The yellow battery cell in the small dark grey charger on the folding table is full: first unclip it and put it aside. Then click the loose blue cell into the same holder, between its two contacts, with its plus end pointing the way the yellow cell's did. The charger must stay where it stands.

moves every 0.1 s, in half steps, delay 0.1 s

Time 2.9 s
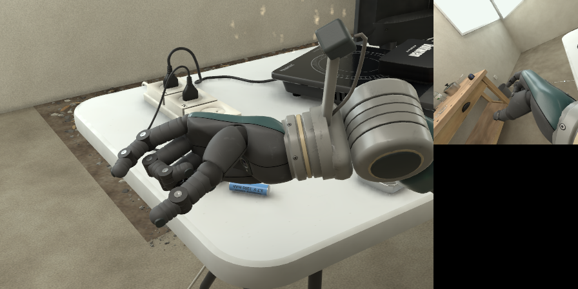C526 R482564362422535448443492582043t515504625i516580614m506544575r490540566l478539560e596596396

R514512588534506482500t500505493i501490494e537440561
R514512588534506480500t500510485i501491499
R516514592534508480500t500510484i501488500
R514514594533510479500t501509489i501495500
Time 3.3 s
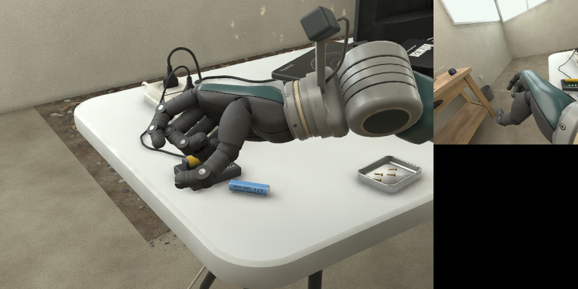C526 R485567381426555462444481581027t516514611i517568608m506544575r490540566l478539560e603585407

R515516596533510479500t501509495i501494500
R516516598530510477500t501510498
R516518600528512478500t501510499e528452527
R517518602527512479500t501509500
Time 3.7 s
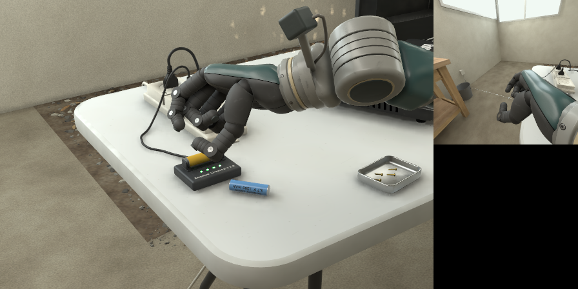C526 R489571403434572481446472580012t517526606i518562608m506544575r490540566l478539560e608575413

R516520600524512477500t500501499i500495498m500500499r500500499
R514522601520512477500t500497500i500500499m500499500r501500500
R514522601517512475500t500501500i500501500
R515524602515510476500r500500501
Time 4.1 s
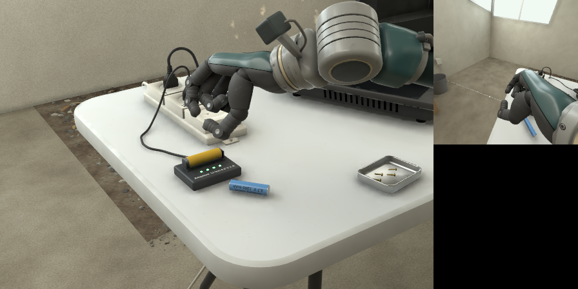C526 R492576424446584497448469579010t517528606i518561607m506543574r491540566l478539559e610569416

R517524602511510475500t501504500
R515526602506510475500t501505498i501494498m500500498r499500499l500500499
R514528601502508474500t500501500i499500500m500501500r500501500l501500500
R513532601498506473500i500502500
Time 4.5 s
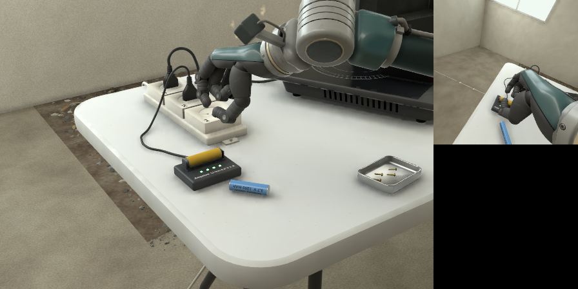C526 R496583448464593504447476582004t518533606i518560607m506543574r490540566l479539559e608566416

R513532603489506474500r500500501l500500501
R514534601484506472500
R513530582482504477500
R509524560484502482500
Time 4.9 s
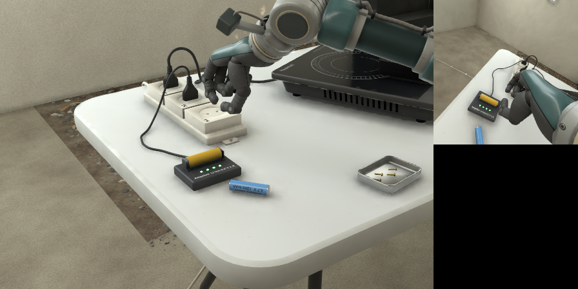C526 R499590466480598495447494585007t518532606i518563607m506544574r490540567l478539560e596564415

R506512532491500490500
hold
R502498499500500500500
R501496497
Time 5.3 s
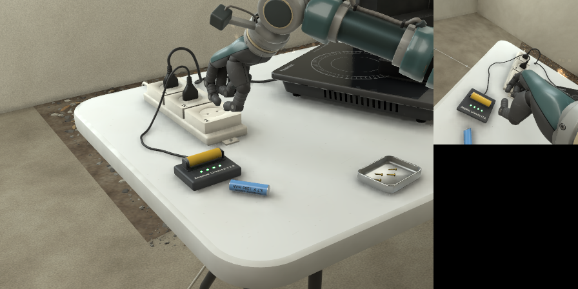C526 R499592470484598490447500585007t518532606i518563607m506544574r490540567l478539560e592563414

hold
hold
hold
R504496494
hold
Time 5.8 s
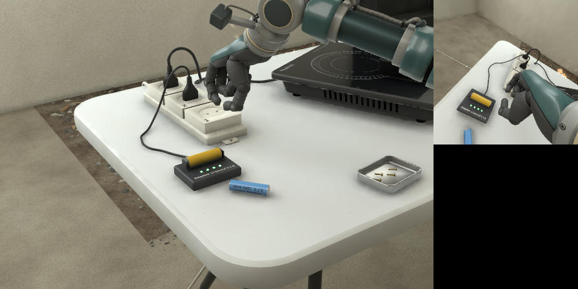C526 R499592470484598490447500585007t518532606i518563607m506544574r490540567l478539560e592563414

hold
hold
R495508491502500499500
R486520484505500496500
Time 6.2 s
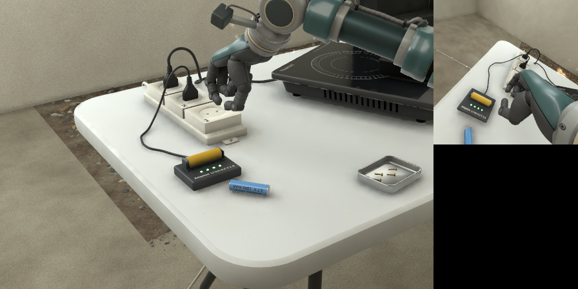C526 R499592469484598490447500585007t518532606i518563607m506544574r490540567l478539560e592563414

R474538473507502496500
R468548468507502496500
R470558466507502496500
R473556471507502496500e479518486
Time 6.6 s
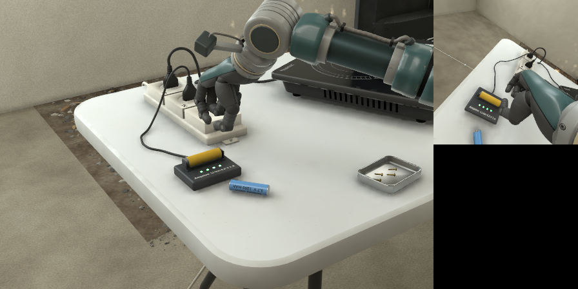C526 R493603463487599495448497585007t518532606i518563607m506544574r490540567l478539560e588567411

R482550478505502496500
R490536489503500497500
R497524492
R501518496
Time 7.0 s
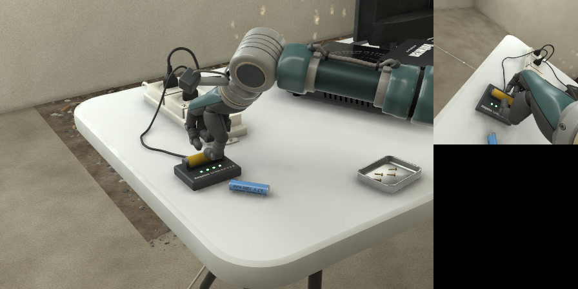C526 R491610461489599497448497585007t518532606i518563607m506544574r490540567l478539560e586569409

R503514497
R502512499
R501506497
Ri499499500
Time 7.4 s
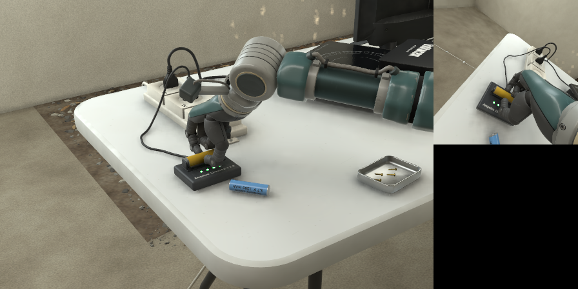C526 R491612461489599497448497585006t517532606i518563607m506544574r490540567l478539560e586570409

hold
Rt500504501i500500501
Ri500501500
Rt500501501i500499500
Rt501505497i501491496m500500498r500500498l501500498
Rt502513492i503484491m500500497r500500497
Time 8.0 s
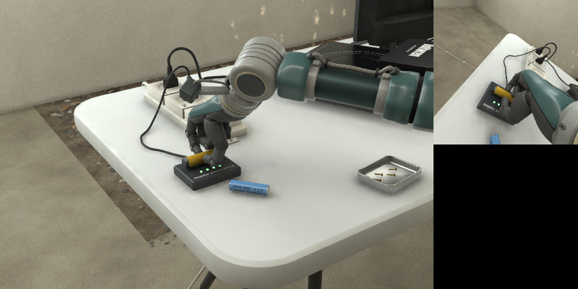C526 R491612461489599497448497585004t517534606i518563608m506544574r490540567l478539560e586570409

Rt503519488i505480487m500500497r500500497l501500497
Ri504481488m500500497r500500497
Rt502520489i504480488m500500497r500500497l501500497
Rm500500497r500500497
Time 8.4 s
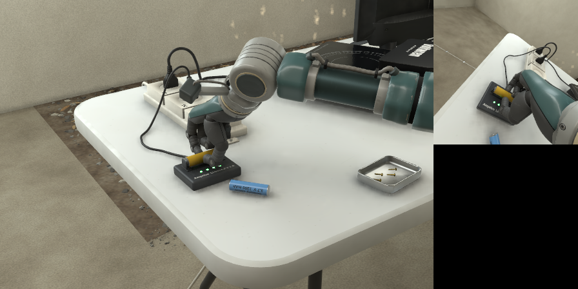C526 R491612461489599497448497585003t518535605i518562607m506544570r490540563l479539557e586570409

Rm500500497r500500497l500500498
Rm500500497r500500497l500500498
R501502497503500501500
R503504495513500506500m500500497r500501498l500501498
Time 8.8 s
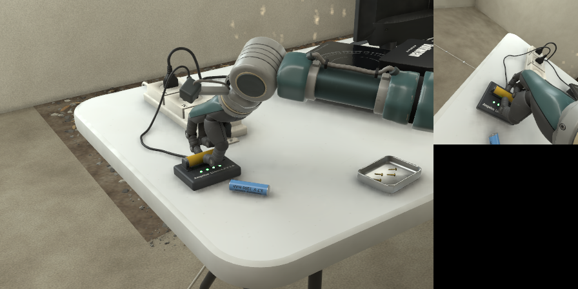C526 R491612461489599497448496585003t518535606i519562608m506544566r490540559l479539554e586570409

R504506494523500513500
R506506492529500518500
R506504492532500521500t502519489i504479486m500501498r500501499l500501499
R504504492534500520500
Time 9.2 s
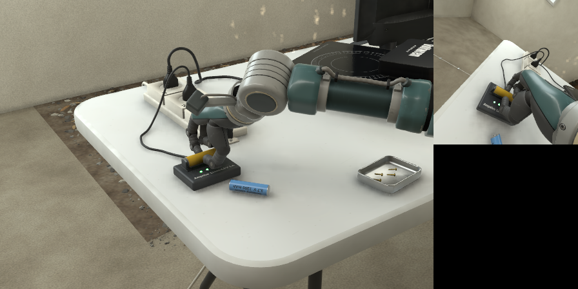C526 R491612461478596516450475583003t518536605i518562609m506544564r490541558l478541552e594574410

R504504492536500520500
R504502494534500520500t503518490i505479485r499501499l500501499
R504502494532500521500
R504506494530500520500
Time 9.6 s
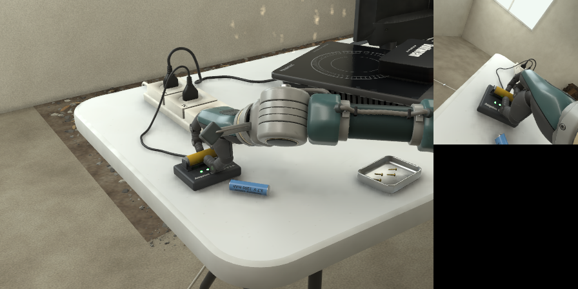C526 R491610461465586536455451575003t517535605i518562609m506545562r490542556l478542551e601579410

R503506497527500516500r500501499
R501500497518500509500
R500492500
R501478502497500497500e499480511
